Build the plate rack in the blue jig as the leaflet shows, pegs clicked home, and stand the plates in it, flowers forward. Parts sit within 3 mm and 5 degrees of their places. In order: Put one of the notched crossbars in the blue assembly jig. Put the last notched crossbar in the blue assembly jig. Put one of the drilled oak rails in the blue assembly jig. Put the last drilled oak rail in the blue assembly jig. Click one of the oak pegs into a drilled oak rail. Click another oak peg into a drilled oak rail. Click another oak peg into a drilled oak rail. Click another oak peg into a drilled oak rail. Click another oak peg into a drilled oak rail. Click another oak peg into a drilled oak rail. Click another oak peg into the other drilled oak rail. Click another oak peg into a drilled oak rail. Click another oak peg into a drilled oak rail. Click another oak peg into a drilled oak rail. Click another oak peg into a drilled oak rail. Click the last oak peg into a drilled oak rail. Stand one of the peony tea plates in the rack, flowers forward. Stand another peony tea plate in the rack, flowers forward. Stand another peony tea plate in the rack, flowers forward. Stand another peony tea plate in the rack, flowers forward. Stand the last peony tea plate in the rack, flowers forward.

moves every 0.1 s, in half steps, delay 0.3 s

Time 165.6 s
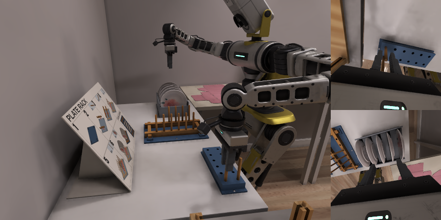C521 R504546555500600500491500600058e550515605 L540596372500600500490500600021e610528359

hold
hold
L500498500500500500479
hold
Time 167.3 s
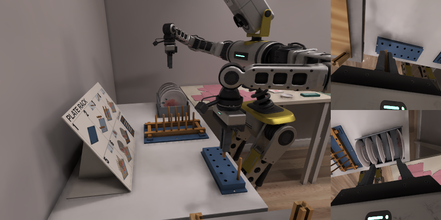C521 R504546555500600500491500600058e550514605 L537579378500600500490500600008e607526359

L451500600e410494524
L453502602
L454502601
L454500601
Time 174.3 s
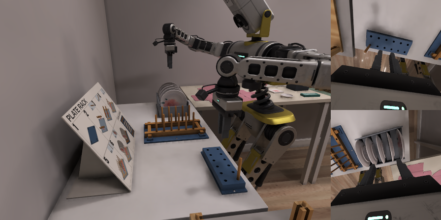C521 R504546555500600500491500600058e550515605 L542576387499600500490500600021e606526359

L512538478
L502524496
L500508500
hold
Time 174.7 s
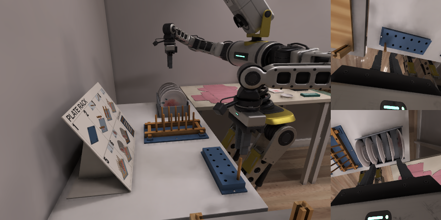C521 R504546555500600500491500600058e550515605 L550582373499600500490500600021e620525360

hold
L500526500
L500552500
L500576500
L498584501
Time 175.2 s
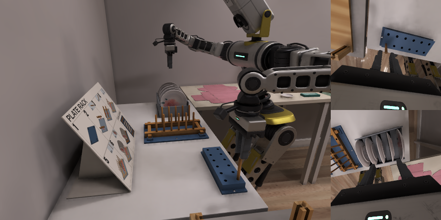C521 R504546555500600500491500600058e550515605 L550584373500600500490500600021e621525360

L500572500
L500548500
L500524500500498500500
hold
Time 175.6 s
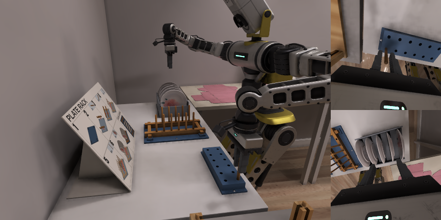C521 R504546555500600500491500600058e550515605 L550599373500600500490500600021e618526360

hold
L500500500500500500479
hold
hold
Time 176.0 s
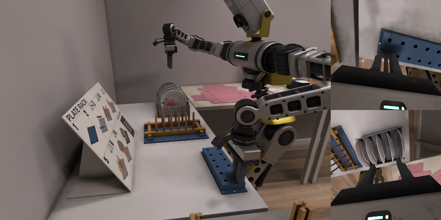C521 R504546555500600500491500600058e550515605 L550605373500600500490500599021e617527360

hold
L500496500
L500474500
L500446500
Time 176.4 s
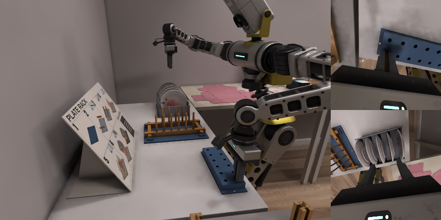C521 R504546555500600500491500600058e550515605 L550605373500600500490500599008e617527360

L498418501
L496402505
L487400521
L475410538
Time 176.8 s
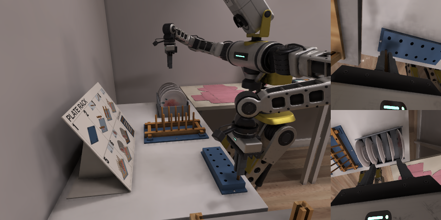C521 R504546555500600500491500600058e550515605 L550598373500600500490500599008e618526360

L459436561e438500494
Re503496501 L449462578e418498497
L443484587
L440496591
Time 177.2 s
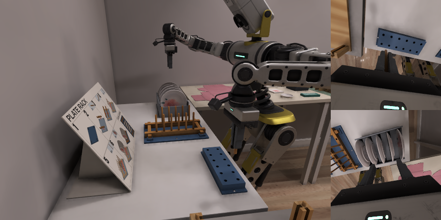C521 R504546555500600500491500600058e550515605 L546577379500600500489500599008e617525359

L440502593
L440502591
L442500589
L442500589
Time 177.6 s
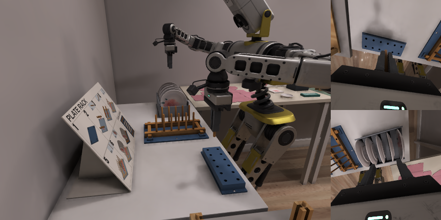C521 R504546555500600500491500600058e550514605 L534574398500600500490500599008e598525360

L440500591e405498549
L440500591e410494556
L440500591
L440500591
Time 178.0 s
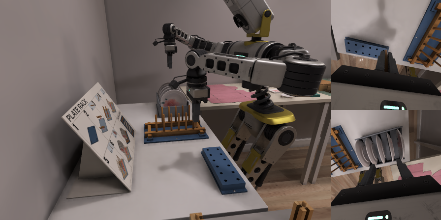C521 R504546555500600500491500600058e550514605 L521574417501600500489500599008e576526367

L440500591
L442500589
L442500589
L442500589
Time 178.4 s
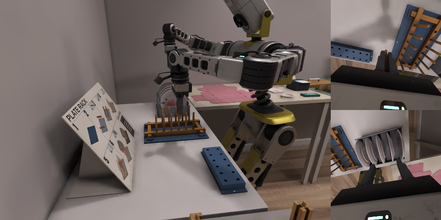C521 R504546555500600500491500600058e550514605 L508574437501600500490500599008e557526381

L440502591
L441506588501502502500
L443524584
L449544575
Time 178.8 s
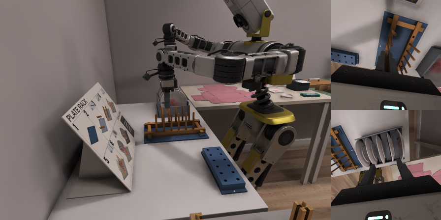C521 R504546555500600500491500600058e550514605 L496574456501600500489500599008e543525399

L464570553
L478586532
L489576512
L497554502
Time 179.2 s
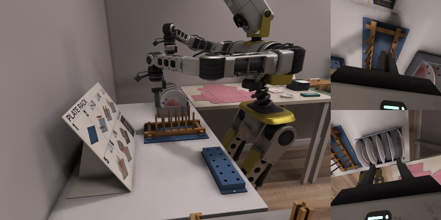C521 R504546555500600500491500600058e550514605 L484581474501600500490500600008e536527421

L499528498
hold
hold
hold
